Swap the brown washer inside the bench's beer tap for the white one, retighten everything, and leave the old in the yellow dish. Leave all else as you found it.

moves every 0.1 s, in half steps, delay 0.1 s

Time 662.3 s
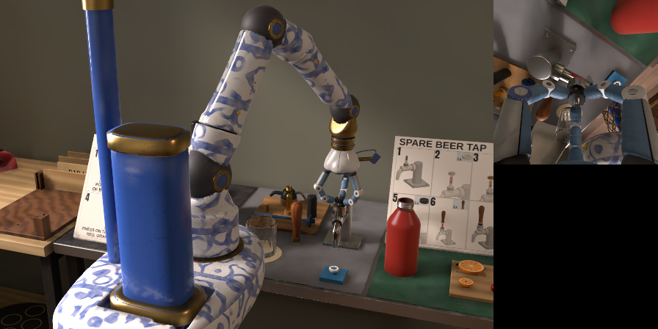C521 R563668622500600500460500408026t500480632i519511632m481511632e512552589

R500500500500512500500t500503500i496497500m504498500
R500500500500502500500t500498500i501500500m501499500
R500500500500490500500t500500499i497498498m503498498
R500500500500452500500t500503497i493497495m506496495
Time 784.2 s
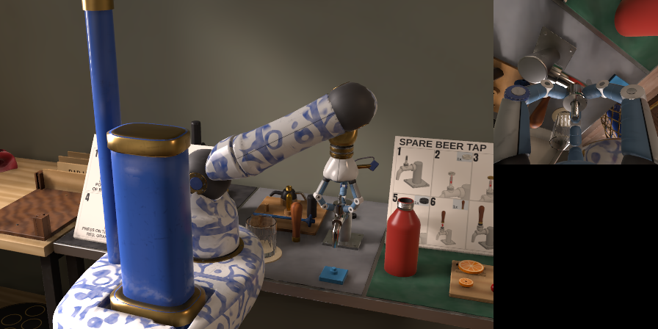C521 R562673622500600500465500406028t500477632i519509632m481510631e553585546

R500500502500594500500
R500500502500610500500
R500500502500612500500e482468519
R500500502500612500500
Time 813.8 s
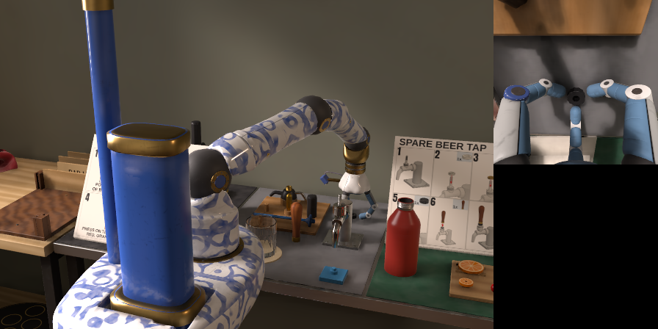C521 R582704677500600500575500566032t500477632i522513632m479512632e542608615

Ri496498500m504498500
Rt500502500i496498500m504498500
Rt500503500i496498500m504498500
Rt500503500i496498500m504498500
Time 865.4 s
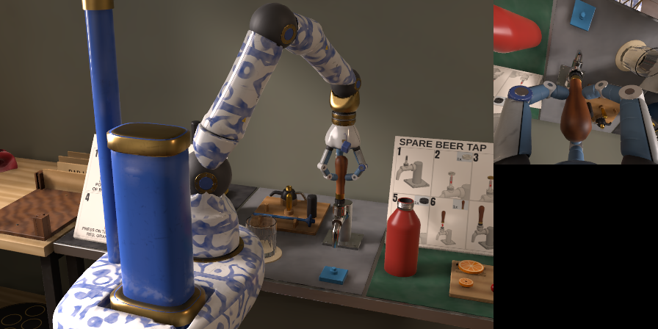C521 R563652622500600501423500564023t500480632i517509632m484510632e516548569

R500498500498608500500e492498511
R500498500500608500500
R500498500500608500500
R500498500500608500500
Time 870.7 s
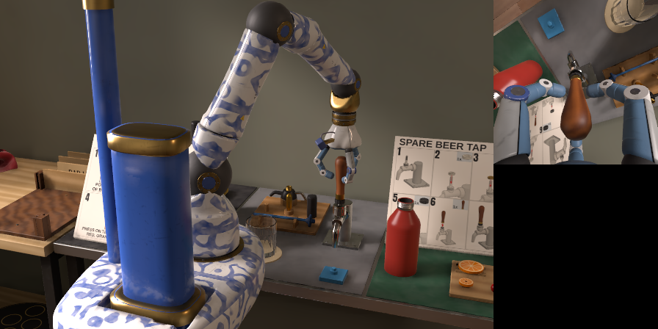C521 R563652622500600500466500594034t500475633i522513633m478513633e515548571

R500500500500390500500
R500500500500392500500
R500500500500392500500
R500500498500392500500e520508477
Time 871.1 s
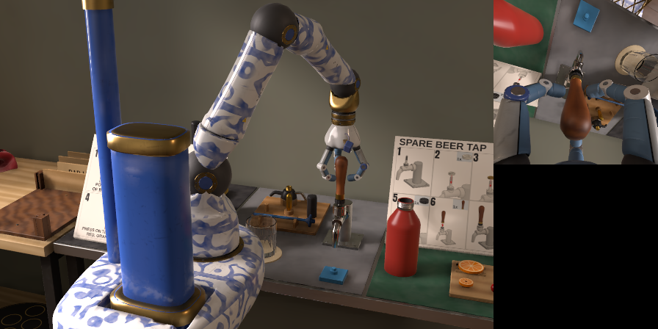C521 R563652622500600500405500532034t500475633i522513633m478513633e518549568

R500500500502396502500t500503500i497498500m502498500
R500500500502422502500t500505500i495497500m504497500
R500500500500452500500
R500500500500476500500t500504500i495497500m504497500
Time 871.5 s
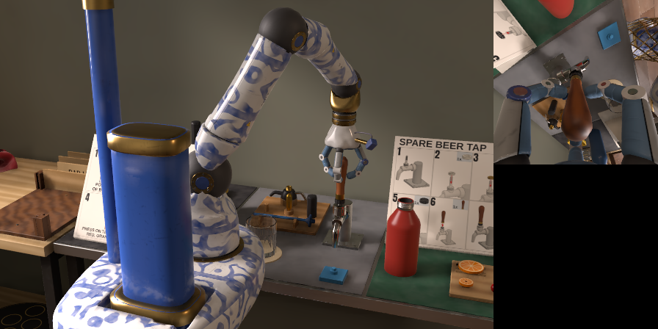C521 R563652622500600500403500475027t500479633i519511633m481511633e521551564

R500498500500488500500t500503500i500500499m504497500
R500498500500498500500t500499499i498499498m501499499
R500500500500510500500t500502497i494496496m505498496
R500500500500550500500t500503496i492495495m507497495
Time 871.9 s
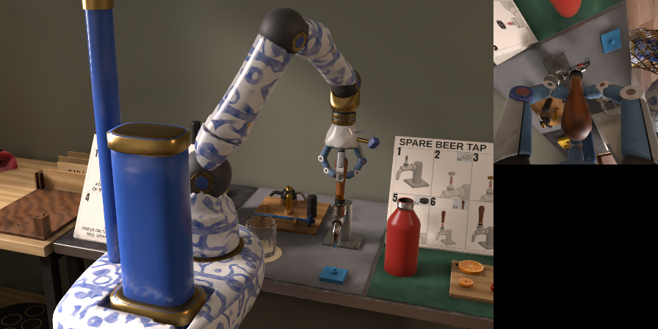C521 R563652622500600500404500471025t500479633i518511633m482510633e522551564

R500500500500590500500i493496496m506497496
R500498500498610498500t500503498
R500498500498612500500t500504498i492496496m507496496
R500498500500614500500i491496495m507495495
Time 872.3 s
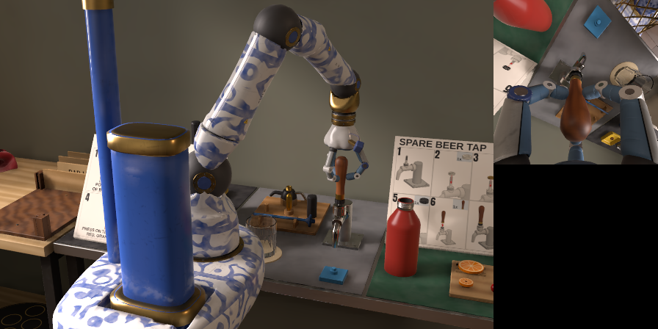C521 R563652622500600500406500533024t500480632i517509632m483510632e519549567

R500498500500614500500t500505498m508495495
R500498500500612500500
R500498500498614500500
R500498500498612500500
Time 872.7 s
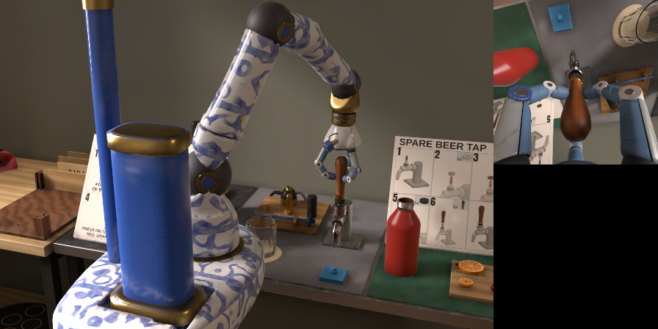C521 R563652622500600500460500592023t500480632i517509632m483509632e515548571

R500498500500614500500
R500498500500614498500e493498507
R500498500498614500500
R500498500500614500500
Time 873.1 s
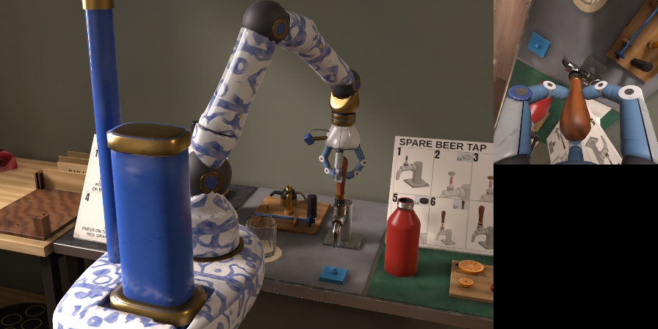C521 R563652622500600500540500591023t500480632i517509632m483509632e513547573

R500498500500612500500
R500498500500614500500
R500498500498614500500
R500498502498612498500
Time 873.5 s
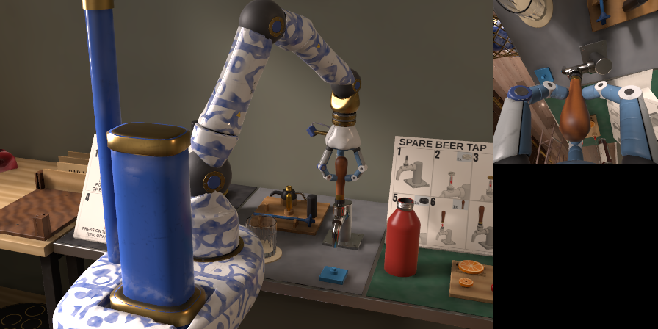C521 R563652622499600500595500532023t500480632i517509632m483509632e511547576

R500498502500614498500
R500498500500614500500
R500498502500612500500
R500498502498612500500
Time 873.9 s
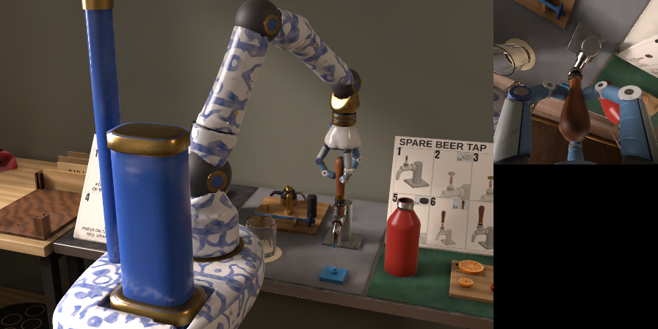C521 R563652622500600500583500444023t500480632i516509632m483509632e509547579

R500498502498614498500
R500498502498614500500e495500505
R500498502500614500500
R500498502500614500500
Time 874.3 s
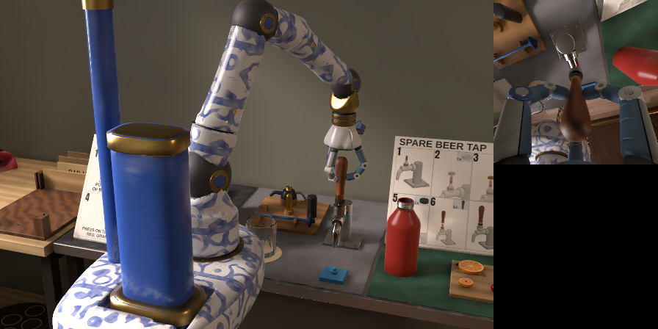C521 R563652622499600500515500401023t500480632i516510632m483510632e507547581

R500498502498614498500
R500498502498612498500
R500498502500604500500
R500498502500566500500
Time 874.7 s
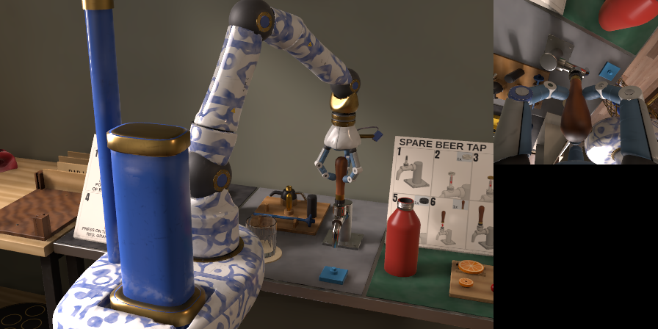C521 R563652622500600500446500416023t500481632i517510632m483510632e506547583

R500498502500526500500
hold
hold
Rt500503498i494496496m506495495
R500498502500494500500t500501500i498499499m502498499
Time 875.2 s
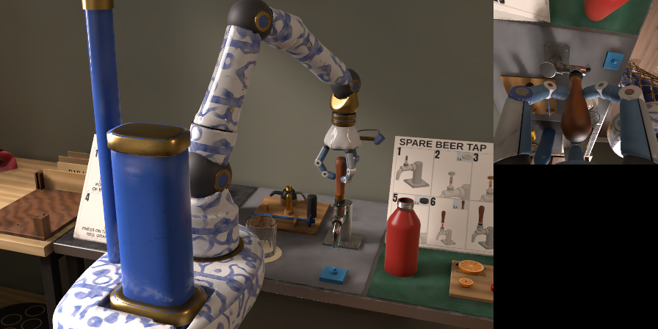C521 R563652622500600500430500428023t500481632i517510632m483510632e505547584

R500498502500490500500t500499500i500501500m499500500
R502498502500480500500t500499500i501501500m499501500
R500500500500448500500t500498500i501500500m498501500
R500500500500418500500t500497500i502500500m498501500
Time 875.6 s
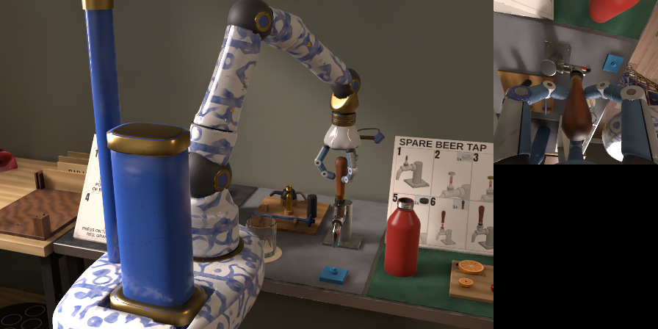C521 R563652622500600500445500417027t500479632i519512633m481511633e505547583

R500500500500402500500t500496500i503501500m497502500
R500500500500398500500i503501499
R500500498500398500500
R500500498500398500500e511500486
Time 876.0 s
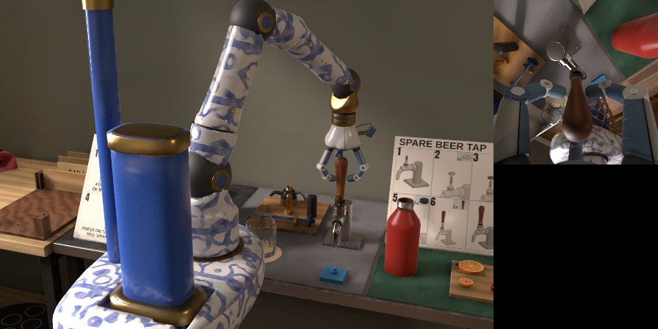C521 R563652622500600500514500401033t500475632i522512632m479512633e507547582

R500500500500398500500
R500500500500402500500t500504501i498499501m502498500
R500500500500426502500t500506501i496498501m504497500
R500500500500454502500
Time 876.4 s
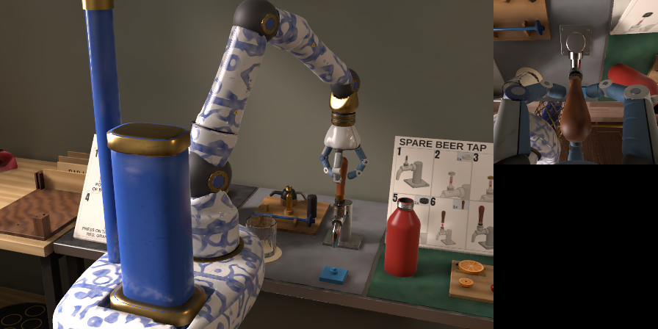C521 R563652622500600500572500431029t500478633i521512633m480511633e508547579

R500500500500476500500t500504500i495498500m505498500
R500498500500490500500t500498500i495497500m501500500
Rt500498499i495497499
R502500500500502500500t500502498i496498497m505498497
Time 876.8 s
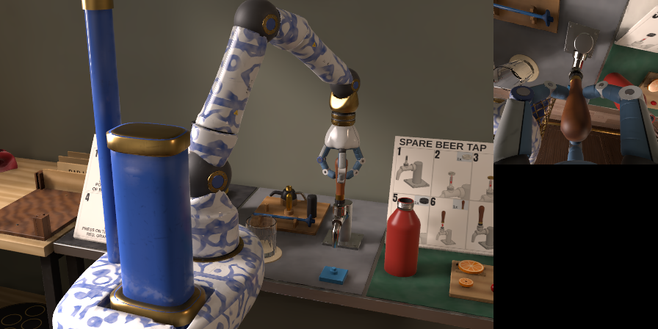C521 R563652622500600500580500440025t500479633i517510634m481510634e509547579

Rt500508496i491495493m511494493
Rt500509495i489494491m513493491
Rm512493492
Ri490494493
R500498500500504500500
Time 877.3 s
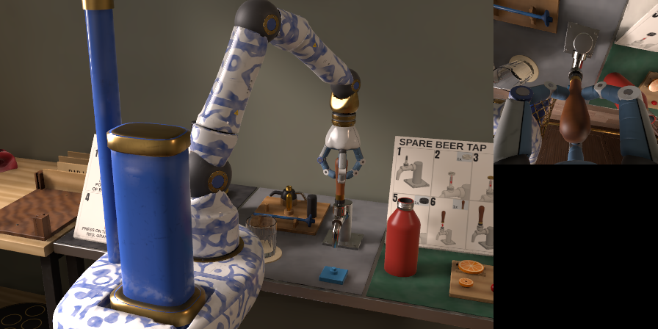C521 R563652622500600500579500439022t500481632i516509632m483510632e509547579

R500498500500520500500
R500498500500536500500
R500498500500544500500
R500498500500546500500
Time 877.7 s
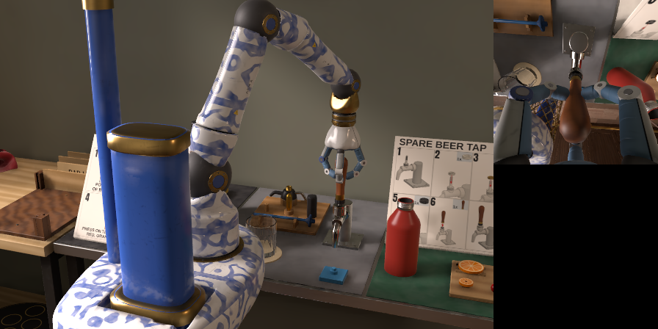C521 R563652622500600500564500423022t500481632i516509632m483510632e508547580

R500498500500546500500
R500498500500546498500
R500498500500546498500t500508496i488496493
R500498502500546500500t500509495i486495491m512491491
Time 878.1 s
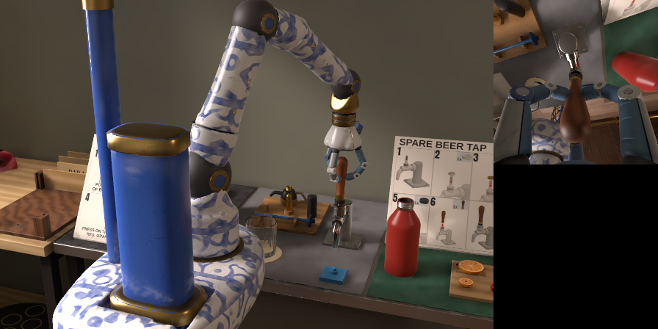C521 R563652622500600500535500406022t500481632i517508632m484511632e507547581

R500498502500546500500t500510494i484495490m513489490
R500498500500546500500i483494489
R500498500500546500500t500510493i483495489m513487489
R500498500500544500500i482497489m513486489
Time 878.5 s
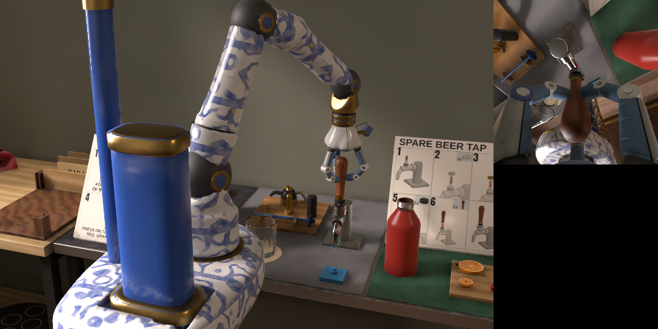C521 R563652622500600500507500400022t500481632i518506632m485514632e507547582

R498498502500534500500
R498498502500524500500t500510494i481499489m511484489
R498498502500518500500
R498498502500516500500i480501489m511482489
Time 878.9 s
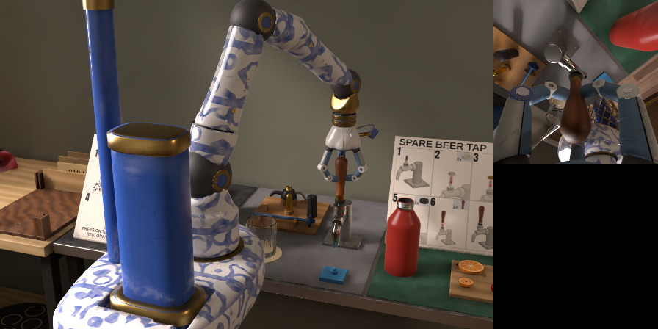C521 R563652622500600500485500401022t500482631i518505632m486515632e506547582

R498498502500516500500
R498498502500516500500m510481489
R498498502500516500500
R500500500500498500500i480502489m509480488
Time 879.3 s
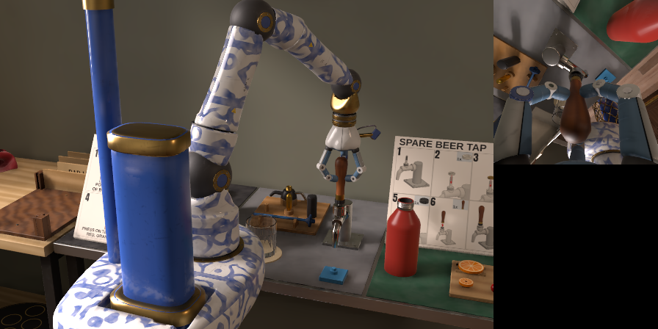C521 R563652622500600500474500403022t500482631i517505632m486515632e506547583

hold
Ri480503489m509479488
R498500502
Ri485496490
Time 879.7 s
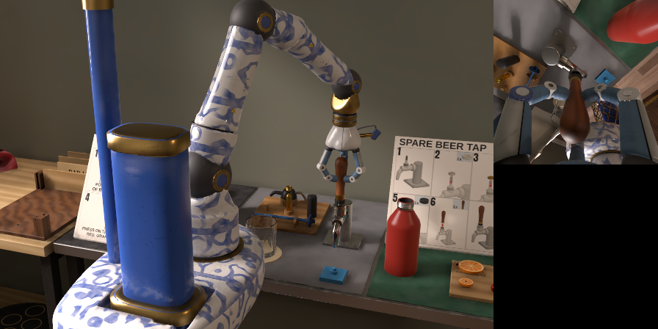C521 R563653622500600500476500403022t500481632i513511631m485514632e506547583

R500500500
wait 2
R500500502i486495491m509479488
R500500500500500500500
hold
Rt500512493i487495492
Ri487494492m514487489
